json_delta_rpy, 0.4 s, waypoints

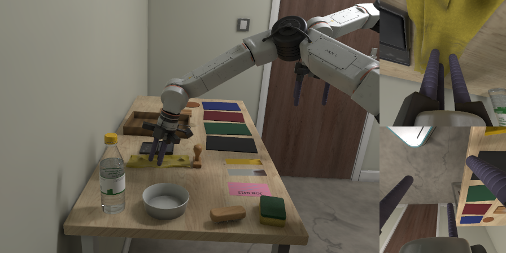R 435 0 212, 0 0 -100, 0 100 0, 116. L 702 487 16, 17 17 -97, -97 19 -14, 25. Camera -96 1147 540, 65 -67 -36, -70 -71 5

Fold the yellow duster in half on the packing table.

{"right": {"position": {"x": 0.2, "y": 0.6, "z": -0.1}}, "left": {"position": {"x": -6.3, "y": 33.5, "z": -2.3}, "rotation": {"roll": -0.1, "pitch": 0.1, "yaw": -6.2}}}
